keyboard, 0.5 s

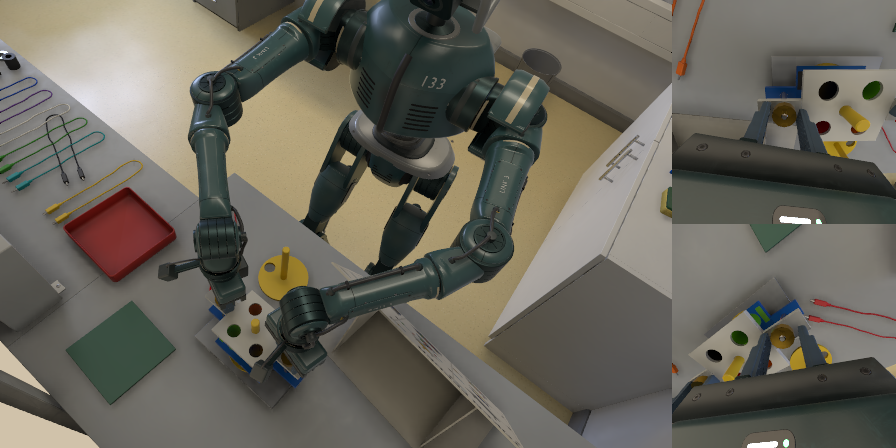R -104 810 336, -3 100 -4, -50 2 87, 39. L 29 811 225, -5 100 -4, -62 0 79, 37. Base. Camera 941, 12 83 54, 99 -14 0

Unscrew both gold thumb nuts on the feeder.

R> s1 i2 e3 l1 x18 L> w1 i2 e3 l1 x15
